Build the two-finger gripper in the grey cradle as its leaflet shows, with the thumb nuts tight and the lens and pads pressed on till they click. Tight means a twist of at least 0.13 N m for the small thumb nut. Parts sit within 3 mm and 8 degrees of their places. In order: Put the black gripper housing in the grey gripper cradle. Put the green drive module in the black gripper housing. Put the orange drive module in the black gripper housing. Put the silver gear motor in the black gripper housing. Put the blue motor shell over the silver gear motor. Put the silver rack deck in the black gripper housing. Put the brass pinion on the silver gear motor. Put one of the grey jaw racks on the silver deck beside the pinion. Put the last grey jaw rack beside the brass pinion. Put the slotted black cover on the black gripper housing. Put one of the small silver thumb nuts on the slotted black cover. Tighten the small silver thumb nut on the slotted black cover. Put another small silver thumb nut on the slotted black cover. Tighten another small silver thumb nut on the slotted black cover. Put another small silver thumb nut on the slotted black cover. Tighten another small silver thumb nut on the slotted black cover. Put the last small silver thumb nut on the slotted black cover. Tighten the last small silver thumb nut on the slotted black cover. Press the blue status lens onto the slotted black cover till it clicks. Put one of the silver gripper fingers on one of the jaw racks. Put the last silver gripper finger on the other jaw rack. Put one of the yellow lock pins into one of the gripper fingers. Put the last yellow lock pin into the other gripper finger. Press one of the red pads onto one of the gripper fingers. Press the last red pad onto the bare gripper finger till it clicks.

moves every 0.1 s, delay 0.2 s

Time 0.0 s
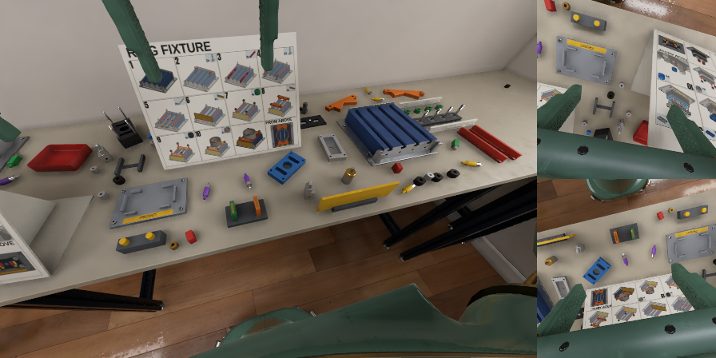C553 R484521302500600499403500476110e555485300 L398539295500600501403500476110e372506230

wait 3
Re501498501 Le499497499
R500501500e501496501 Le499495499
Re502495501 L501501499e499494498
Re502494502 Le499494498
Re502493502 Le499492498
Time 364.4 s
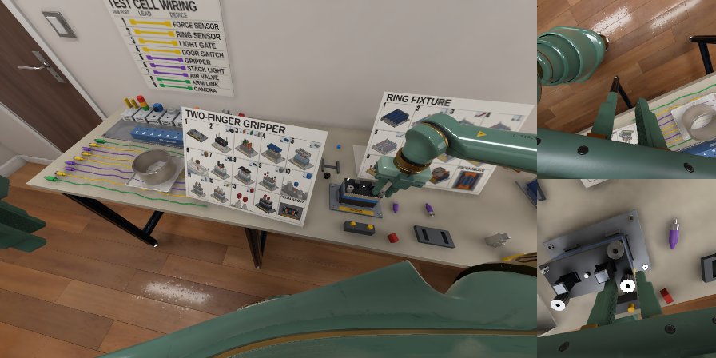C553 R585615322500600500596500471025e632540270 L413566274500600500439500579025e363535226

R487483515500496500504
R478492526500494500500
R470498535500493500500
R464500539500492500500
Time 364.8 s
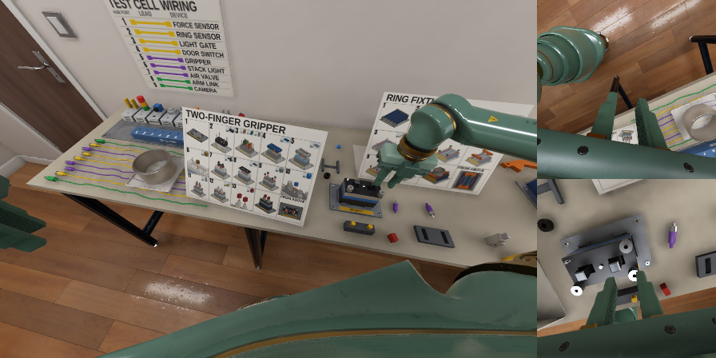C553 R583606326500600500597500474029e631544272 L413566274500600500439500579025e363535227

R463500539500491499500e465518545
R464500538500491499500e466503542
R465500539501492500503e467494539
R466500539501492500500e466490537
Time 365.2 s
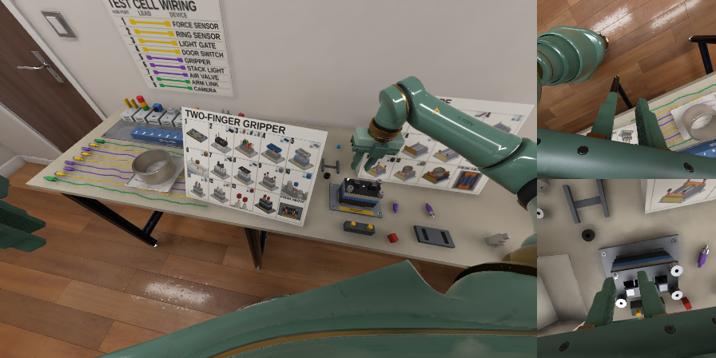C553 R569605341499600499599500486029e618561289 L413566274500600500439500579025e363535226

R466500539501491500496e463491534
R465500540501491500500e460490531
R466504538501491500500e457491528
R471517532501491500500
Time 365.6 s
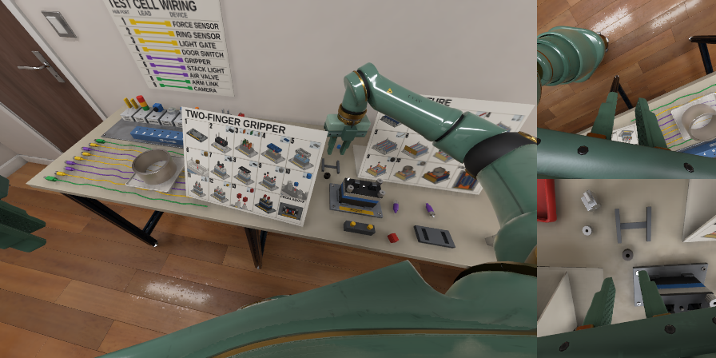C553 R554605358500600499600500498028e603558305 L413566274500600500439500579025e363535226

R478531525501490500500
R488541514502490500500
R496544505502491500505
R500539500501493500500
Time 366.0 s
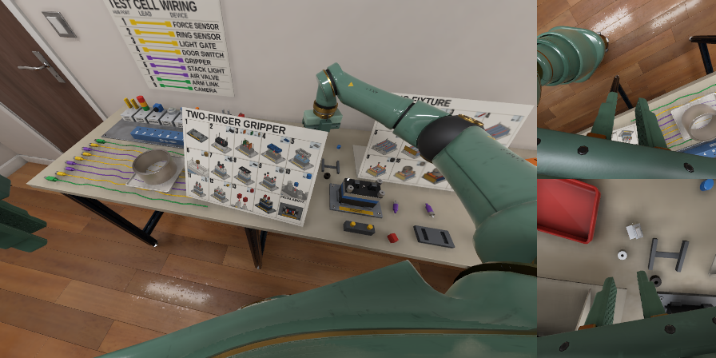C553 R541613373500600498599500512028e585558315 L413567274500600500439500579025e363535226

R501530499501496500500
R501517499501498500497
R500505500
hold
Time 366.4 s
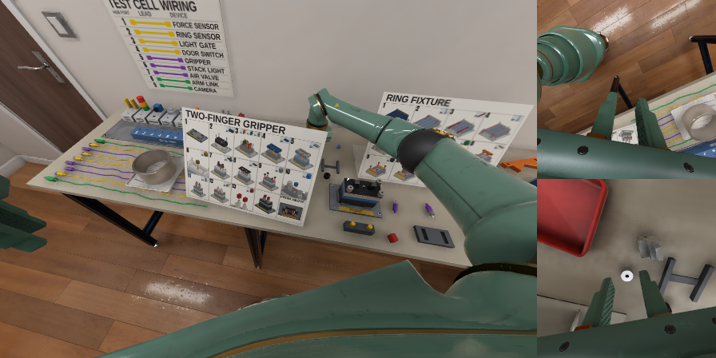C553 R540629374500600499598500522033e580565314 L413567274500600500439500579025e363535226

hold
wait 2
R500506497
R500512495
R500514496
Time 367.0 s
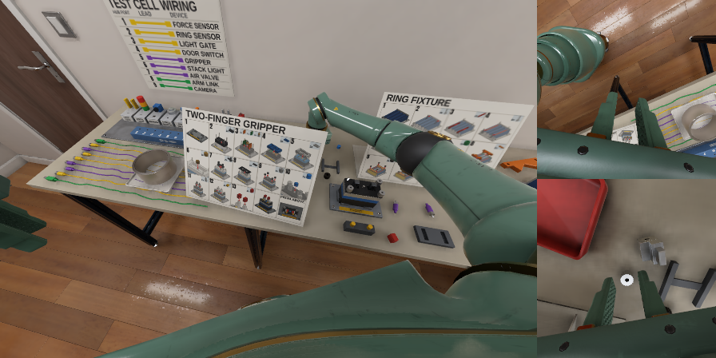C553 R540630374500600500597500523030e580566314 L413567274500600500439500579025e363535226

R500513498
R500508499
R500502500
hold
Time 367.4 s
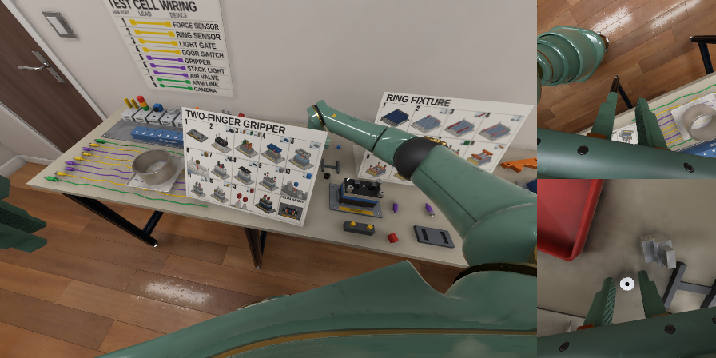C553 R540636373500600500597500523030e580569313 L413567274500600500439500579025e363535226

R500500500500500500470
hold
hold
hold
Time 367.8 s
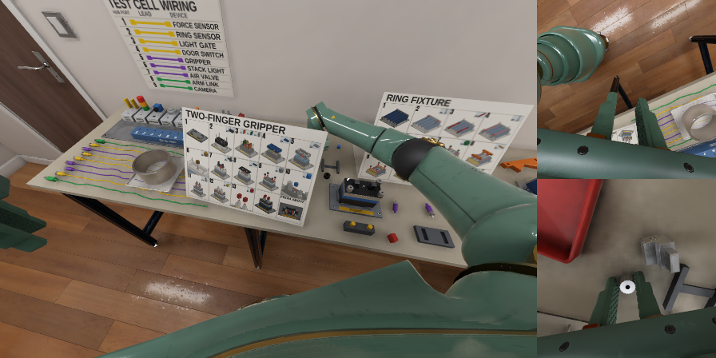C553 R540637373500600500597500523017e579569313 L413567274500600500439500579025e363535226

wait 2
R501484499
R501467499
R500454500500496500500
R500447499500492500500
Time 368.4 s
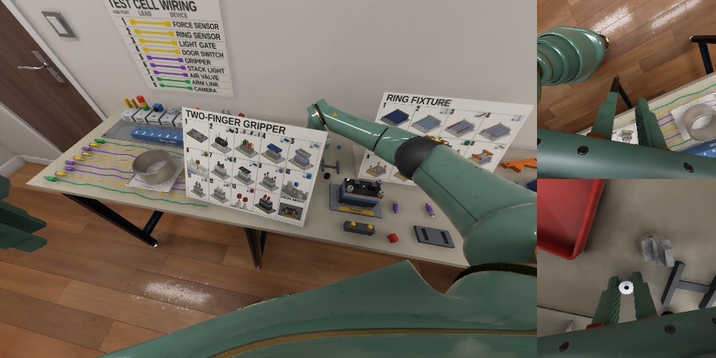C553 R540632373500600500597500523017e581568313 L413567274500600500439500579025e363535226

R504446493499489500500
R511452485499487500500
R521468472499486500500e535487487
R529485460499486500500
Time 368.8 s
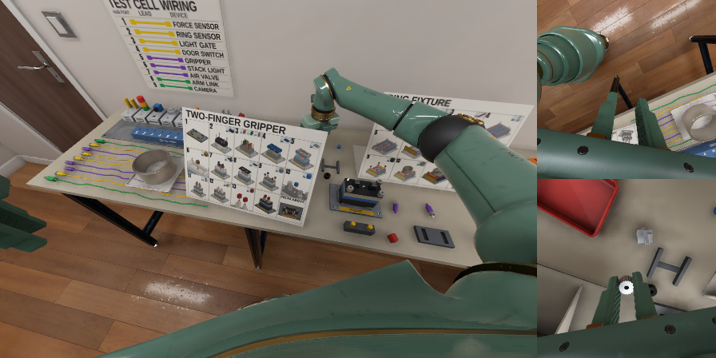C553 R542610371500600501593500535017e587557315 L413567274500600500439500579025e363535226

R533495454498487500500
R533498453498488500500
R532501454499488500500
R530503457499488500500
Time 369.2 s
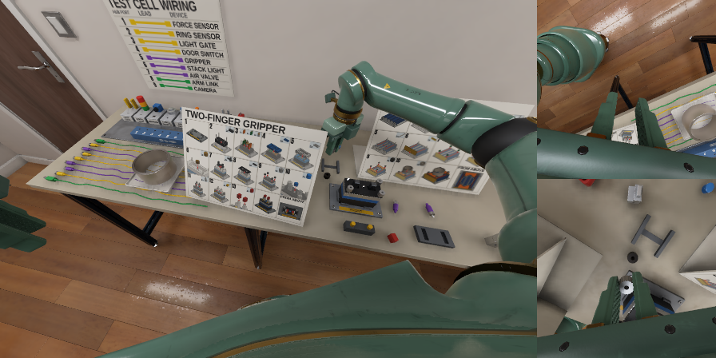C553 R554604354500600501585500553017e605552306 L413566274500600500439500579025e363535226

R522511470499489500500
R512518483499491500500
R505514493
hold
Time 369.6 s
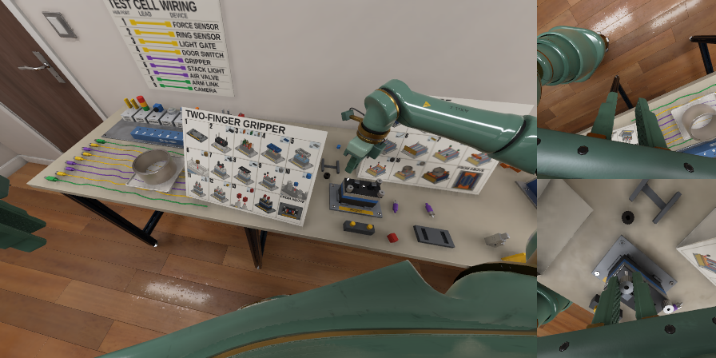C553 R565607339500600501574500567017e619550292 L413566274500600500439500579025e363535227

hold
R500499499
hold
R500502500
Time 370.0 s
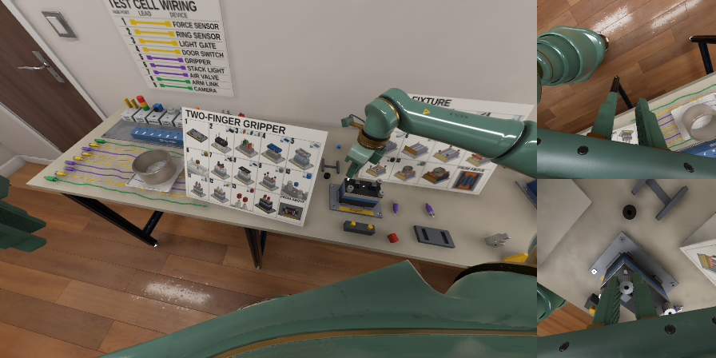C553 R565610338500600500573500569017e620550290 L413566274500600500439500579025e363535226

R500504500
R499505499
R499504499
R500504500
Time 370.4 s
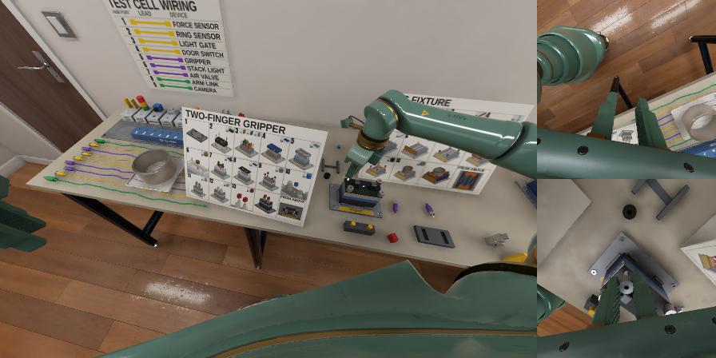C553 R565611338500600500573500568017e620551290 L413566274500600500439500579025e363535226

R500505500
R500504499
R500503499
R500503500
